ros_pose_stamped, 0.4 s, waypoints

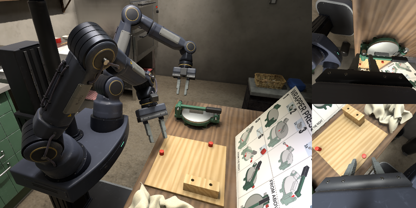R 358 24 70, 40 -41 -82, -71 -71 1, 46. L 380 341 112, 3 -58 -82, 100 5 0, 27. Base. Camera 544 -548 562, -28 82 -50, 95 31 -1
right_pose: {position: {x: 0.3580, y: 0.0244, z: 0.0701}, orientation: {x: 0.881, y: -0.365, z: 0.277, w: 0.118}}
right_gripper: {position: 0.0460}
left_pose: {position: {x: 0.3801, y: 0.3406, z: 0.1122}, orientation: {x: 0.657, y: 0.691, z: -0.209, w: 0.218}}
left_gripper: {position: 0.0266}
base: {forward: 0.0000, left: 0.0000, turn_left: 0.000}

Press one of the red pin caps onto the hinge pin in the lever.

right_pose: {position: {x: 0.3650, y: 0.0164, z: 0.0558}, orientation: {x: 0.881, y: -0.365, z: 0.277, w: 0.118}}
